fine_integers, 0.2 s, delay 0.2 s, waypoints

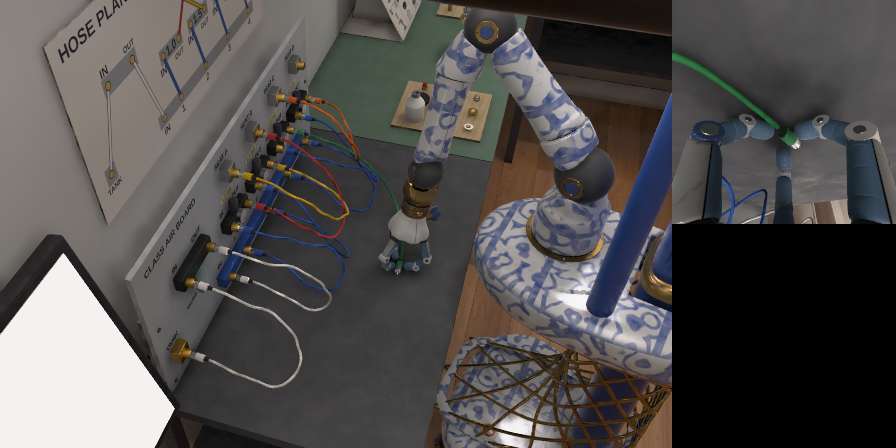R 370 150 804, 6 29 -96, -69 71 17, 26, tips 0 -21 133, 18 11 133, -19 10 133. Base. Camera -54 1099 2029, 36 -59 -72, -86 -52 -1
37046,14992,80402,-10853,27472,3707,2610,0,-2072,13258,1789,1094,13260,-1873,1045,13255,0,0,0

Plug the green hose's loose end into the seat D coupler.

36914,14981,80051,-10853,27473,3722,1229,0,-1367,13298,1127,602,13267,-1196,710,13258,-23,-8,-6
